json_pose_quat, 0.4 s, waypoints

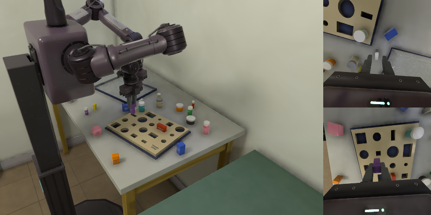R 312 -64 148, 1 1 -100, 97 25 1, 19. L 443 114 131, 1 1 -100, -44 90 0, 27. Base. Camera -179 -1018 771, 49 70 -51, 82 -57 2
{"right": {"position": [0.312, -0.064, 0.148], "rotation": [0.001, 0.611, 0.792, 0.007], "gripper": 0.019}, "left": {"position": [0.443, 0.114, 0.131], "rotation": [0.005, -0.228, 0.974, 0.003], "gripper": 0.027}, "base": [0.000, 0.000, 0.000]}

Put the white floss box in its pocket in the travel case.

{"right": {"position": [0.326, -0.053, 0.144], "rotation": [0.000, 0.611, 0.791, -0.001], "gripper": 0.014}, "left": {"position": [0.456, 0.125, 0.124], "rotation": [-0.002, -0.229, 0.973, 0.000]}, "base": [0.000, 0.001, -0.003]}
